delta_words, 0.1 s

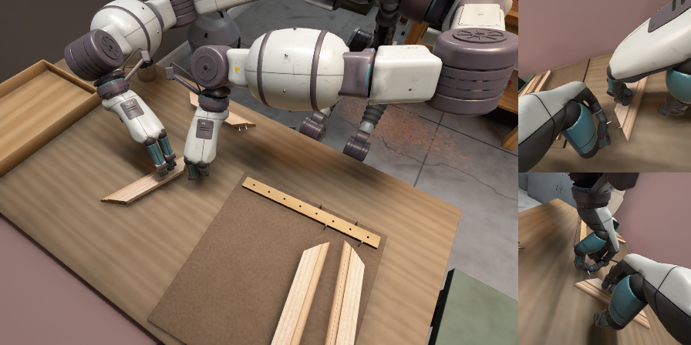R -222 603 452, 6 99 -9, 60 -11 -79, 52, tips 21 22 154, 30 94 155, 6 94 154. L -124 625 442, -10 99 12, 8 -12 99, 0, tips 24 -49 133, 28 -66 136, 9 -56 78. Base. Camera 640, 3 83 56, 100 -3 0

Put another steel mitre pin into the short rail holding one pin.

R left 3 down 32 away 1 tipaway 4 tipleft 2 close 1t500500500i500490499m500509503 L left 7 down 13 near 3 tipaway 0 open 1t503481489i503518488m500500500 B500500500
